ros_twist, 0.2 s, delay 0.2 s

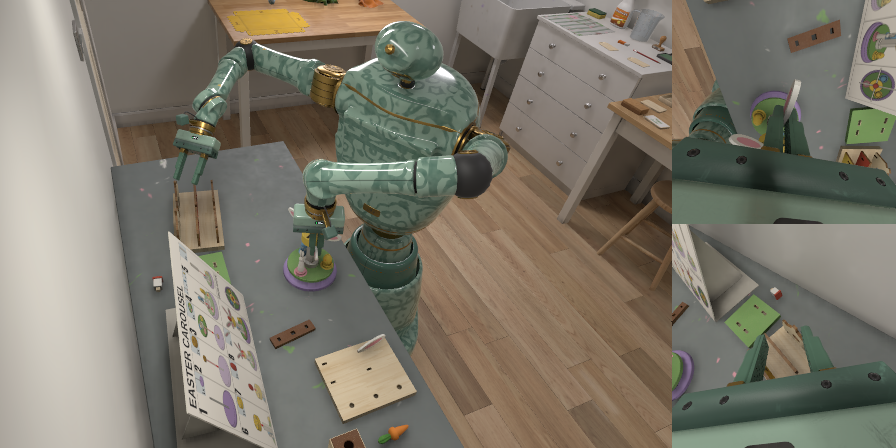R 506 -390 188, 72 26 -65, 33 -94 -1, 43. L 496 41 198, 1 0 -100, 62 -78 0, 4. Base. Camera 1162 489 1023, -63 -38 -68, -59 80 10

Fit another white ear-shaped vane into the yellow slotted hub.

right_twist: {linear: {x: 0.000, y: 0.000, z: 0.000}, angular: {x: 0.00, y: 0.00, z: 0.00}}
right_gripper: {position: 0.043}
left_twist: {linear: {x: -0.051, y: -0.069, z: 0.045}, angular: {x: 0.00, y: 0.00, z: -0.71}}
left_gripper: {position: 0.000}
cmd_vel: {linear: {x: 0.000, y: 0.000}, angular: {z: 0.00}}
